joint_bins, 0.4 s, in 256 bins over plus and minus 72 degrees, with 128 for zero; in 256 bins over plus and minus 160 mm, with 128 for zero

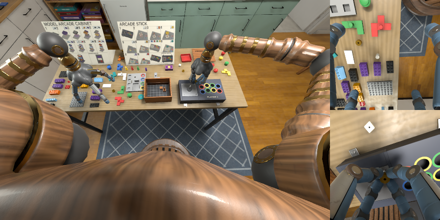R joints 44 88 -103 109 87 -78 -149, 612 -160 892, -3 3 -100, -83 -56 1, 16, tips 0 -18 178, 18 0 178, 0 18 178, -18 0 178. L joints 95 80 -89 135 83 -98 89, 416 454 969, 0 0 -100, -64 -77 0, 195, tips 0 110 179, 110 0 179, 0 -110 179, -110 0 179. Torso joints 298. Base. Camera 77 5 1523, 41 4 -91, 11 -99 0

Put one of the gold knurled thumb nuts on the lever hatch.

128 126 126 127 126 129 128 2 128 128 128 128 128 128 128 128 128 128 128 128 128 128 128 128 128 128 128 255 128 128 128 128 128 128 128 128 128 128 128 128 128 128 128 128
